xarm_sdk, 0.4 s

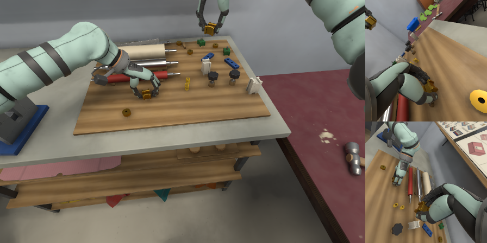R 693 -71 208, -1 0 -100, 50 87 0, 20, tips 13 23 105, 18 55 105, 4 56 105. L 642 117 25, 0 0 -100, -27 96 0, 33, tips 13 -17 104, 18 -62 105, 4 -62 105. Base. Head 0 34. Camera 237 0 396, 62 0 -79, 0 -100 0
right.set_servo_cartesian([693.2, -70.9, 208.4, 180.0, -0.4, 149.9])
right.set_gripper_position(207)
right.move_thumb(12.6, 22.8, 104.7)
right.move_index(18.3, 54.6, 105.1)
right.move_middle(3.8, 55.5, 105.1)
left.set_servo_cartesian([642.0, 116.7, 24.7, -180.0, 0.2, -164.2])
left.set_gripper_position(346)
left.move_thumb(12.7, -16.8, 104.2)
left.move_index(17.7, -62.0, 105.2)
left.move_middle(3.6, -62.3, 105.1)
base.move(0.0, 0.0, 0.0)
head.move(0.0, 34.4)

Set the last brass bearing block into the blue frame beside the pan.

right.set_servo_cartesian([693.3, -71.0, 208.5, 180.0, -0.4, 149.9])
right.set_gripper_position(48)
right.move_thumb(15.5, 44.8, 97.6)
right.move_index(17.4, 42.2, 101.0)
right.move_middle(3.4, 48.0, 102.4)
left.set_servo_cartesian([642.0, 117.0, 24.7, -180.0, 0.2, -164.2])
left.set_gripper_position(236)
left.move_thumb(12.7, -21.8, 104.2)
left.move_index(17.7, -57.1, 105.2)
left.move_middle(3.6, -57.3, 105.1)
base.move(0.0, -0.2, 0.0)
